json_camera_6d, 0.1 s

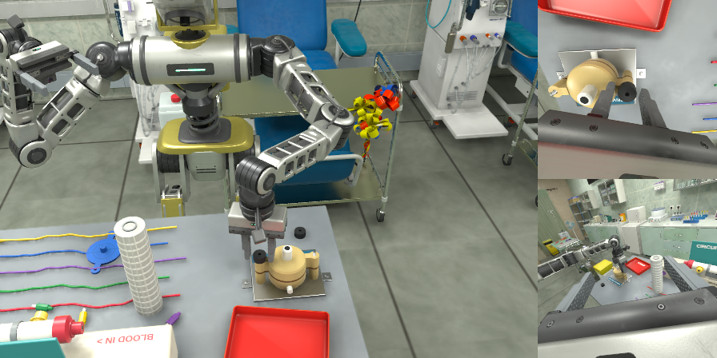R -414 -207 1047, 77 48 -42, -63 47 -62, 110. L -20 158 1065, 2 79 61, -98 -9 15, 39. Camera 867, -2 -79 -61
{"right": {"position": [-0.414, -0.207, 1.047], "rotation": [0.096, -0.741, -0.665, -0.631, 0.472, -0.616], "gripper": 0.110}, "left": {"position": [-0.020, 0.158, 1.065], "rotation": [-0.174, 0.604, -0.778, -0.984, -0.091, 0.150], "gripper": 0.039}}

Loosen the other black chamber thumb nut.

{"right": {"position": [-0.414, -0.207, 1.047], "rotation": [0.095, -0.741, -0.665, -0.632, 0.471, -0.615], "gripper": 0.110}, "left": {"position": [-0.020, 0.158, 1.065], "rotation": [-0.637, 0.480, -0.604, -0.771, -0.376, 0.514], "gripper": 0.039}}
